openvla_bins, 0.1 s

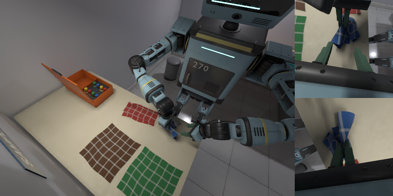R 131 170 835, 20 63 75, -62 68 -41, 7. L 215 177 750, -45 18 88, 68 -56 47, 54. Base. Camera 831, 6 -67 -74

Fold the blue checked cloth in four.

129 122 123 122 128 128 15 128 124 124 126 125 126 126 128 128 128
